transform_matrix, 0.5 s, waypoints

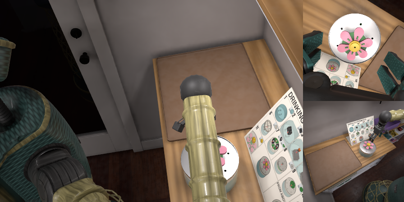R 486 -374 265, 1 1 -100, 43 90 1, 112. Base. Camera 90 -832 1142, 33 59 -74, 76 -63 -16
matrix: -0.902 0.431 0.009 0.486 0.431 0.902 0.008 -0.374 -0.005 0.011 -1.000 0.265; gripper: 0.112
base: 0.000 0.000 0.000

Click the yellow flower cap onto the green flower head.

matrix: -0.899 0.439 0.005 0.480 0.439 0.899 0.004 -0.373 -0.002 0.006 -1.000 0.274
